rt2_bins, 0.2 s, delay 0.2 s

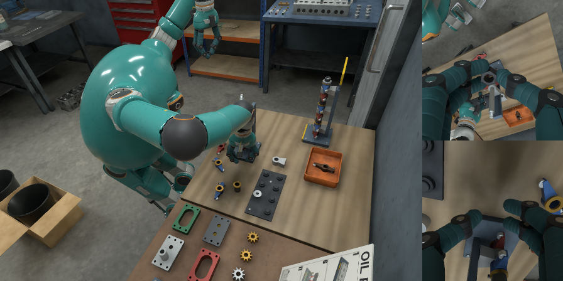R 409 -173 65, -2 13 -99, -100 5 3, 23, tips 0 -21 146, 12 20 147, -12 19 147. L 295 58 370, -2 0 -100, 76 65 -1, 7, tips 0 12 145, 12 -12 146, -12 -14 147. Base. Camera 431 -844 780, -14 72 -68, 99 9 -10

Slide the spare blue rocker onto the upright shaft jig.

0 105 127 123 127 128 171 208 128 128 128 128 128 128 128 128 128 128 128 128 128 128 128 255 128 128 128 128 128 128 128 129 127 128 128 128
